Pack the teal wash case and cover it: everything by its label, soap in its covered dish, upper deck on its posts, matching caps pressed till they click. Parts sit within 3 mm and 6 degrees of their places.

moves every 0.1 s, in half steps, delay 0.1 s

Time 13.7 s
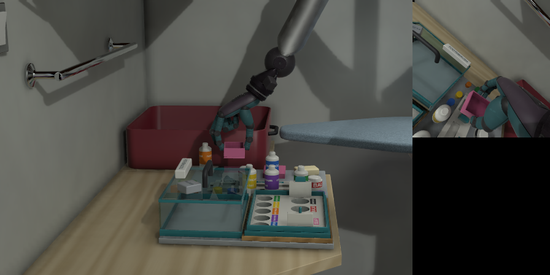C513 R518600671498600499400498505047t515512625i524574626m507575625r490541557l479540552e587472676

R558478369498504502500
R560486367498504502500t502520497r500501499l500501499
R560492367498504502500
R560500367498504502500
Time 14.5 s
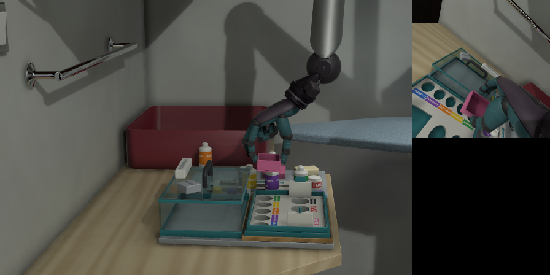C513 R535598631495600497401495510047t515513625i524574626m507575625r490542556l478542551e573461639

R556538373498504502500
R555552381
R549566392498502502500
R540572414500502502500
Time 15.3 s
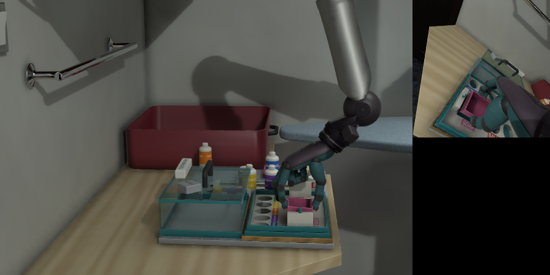C513 R548615598493600497401493513047t515513625i524574626m507575625r490542556l478542551e560481613

hold
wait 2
R500500502
R500502502
R500506502
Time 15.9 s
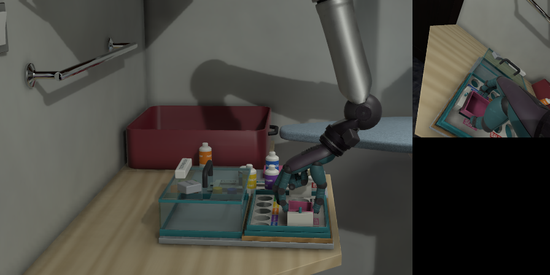C513 R548616598493600497401493513047t515513625i524574626m507575625r490542556l478542551e559483612

R500510502
R504508504
R506506506
R504506504504500494500
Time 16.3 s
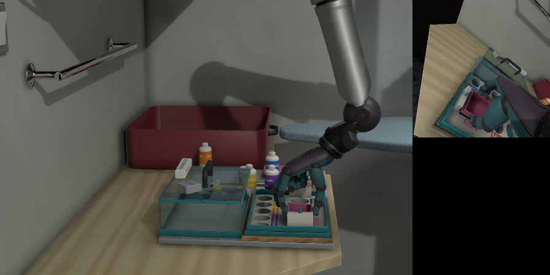C513 R548618598493600497401494513047t515513625i524574626m507575625r490542556l478542551e558484612

R500510500505500486500
R496512498505500486500
R498514498
R500514498
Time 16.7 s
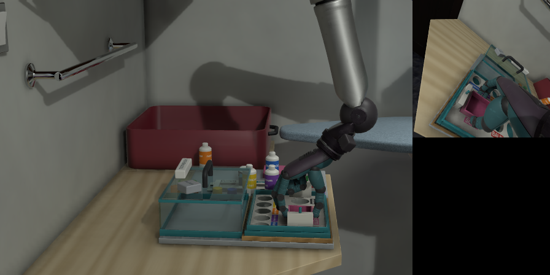C513 R548620598498600499401498513047t516513625i524574626m507574625r490542556l478542551e559484611

R502514500
R502510500
hold
hold
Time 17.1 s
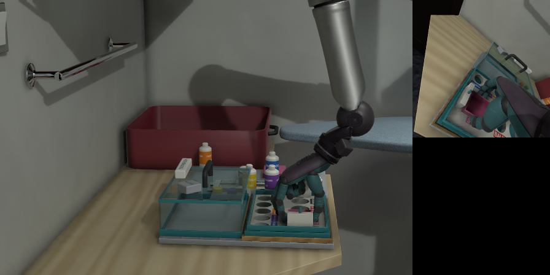C513 R548622598500600500401500513047t516513625i524574626m507574625r490542556l478542551e558485611

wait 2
R502498500t501515498i499492498m499494498r500501500
Rt500505500i500497500m500498500r500501500
R502496500t500499500i500501500m500501500r500499500
R502492500t500497500i500503500m500503500r500499500
R502478502t500495500i500505500m500505500
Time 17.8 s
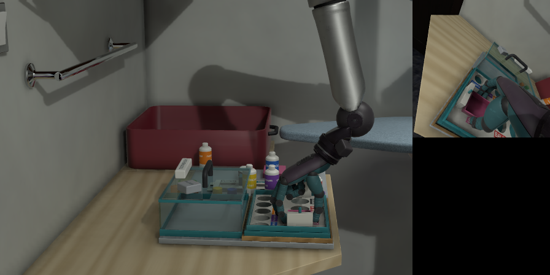C513 R548622598500600500401500513050t515511625i524575626m506576625r490542556l478542550e558485610

R504458506500502500500t500489500i500516500m500514500r500499504l500498503
R507432526500508500500t500493500i500512500m500512500l500499503
R512414547500516500500t500498500m500508500r500499507l501498506
R516414579500528500500l501499503
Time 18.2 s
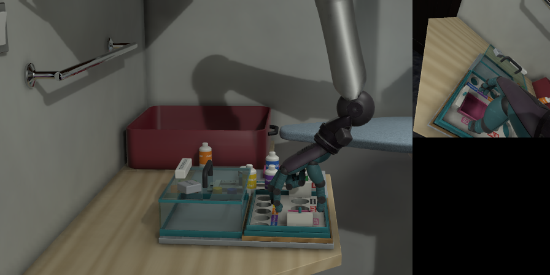C513 R548615600500600500401500515071t515502625i524589626m506588625r490541559l478540553e560480611

R521428605500536500500r500500504l500500502
R526450625500542500500r500500502l501499503
R528468633500546500500r500500502
R528484637502548500500t500501500r500500502
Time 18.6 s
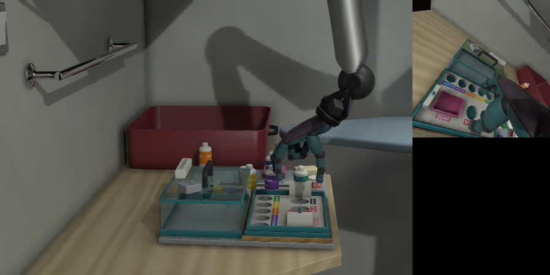C513 R551604616500600499406500534070t515504625i524589626m506589625r490541564l479539557e566467620

R528494639502548500500l500500501
R528502639500548500500
R528508639500548500500l500501501
R528512639500548500500
